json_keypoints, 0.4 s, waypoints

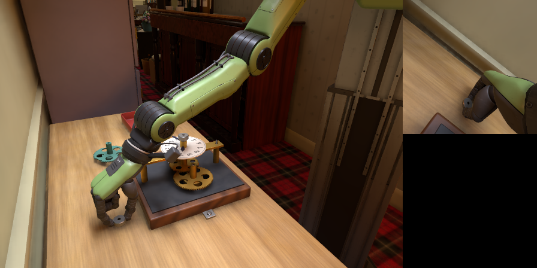R 641 -288 15, 0 0 -100, 95 -30 0, 9, tips 15 29 124, 15 63 125, 7 44 70, -10 40 62. Base. Camera 848 127 430, -67 -59 -44, -67 75 1
{"arm": {"points": [641.1, -288.0, 135.1, 627.1, -283.4, 15.2, 654.8, -292.1, 15.1], "thumb": [15.2, 29.2, 124.0], "index": [15.2, 62.9, 125.4], "middle": [6.8, 43.5, 69.5], "ring": [-9.9, 40.3, 61.8]}, "base": [0.0, 0.0, 0.000]}

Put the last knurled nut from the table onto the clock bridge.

{"arm": {"points": [639.7, -288.6, 161.2, 630.0, -285.2, 41.3, 649.1, -291.1, 41.2], "thumb": [16.2, 43.5, 119.5], "index": [17.6, 47.9, 120.4], "middle": [6.9, 43.6, 64.8], "ring": [-9.9, 41.2, 57.3]}}
